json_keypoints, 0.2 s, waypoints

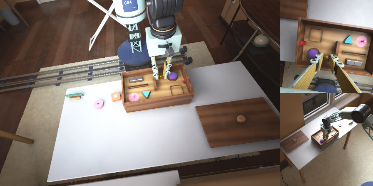R 925 84 835, 0 0 -100, -2 -100 0, 30. Camera 1353 -27 1363, -54 -2 -84, 13 99 -10
{"arm": {"points": [925.6, 84.1, 955.0, 925.8, 108.8, 835.0, 924.8, 59.1, 835.0]}}

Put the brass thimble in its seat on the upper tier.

{"arm": {"points": [925.5, 84.1, 954.7, 925.7, 111.3, 834.7, 924.5, 56.6, 834.8]}}
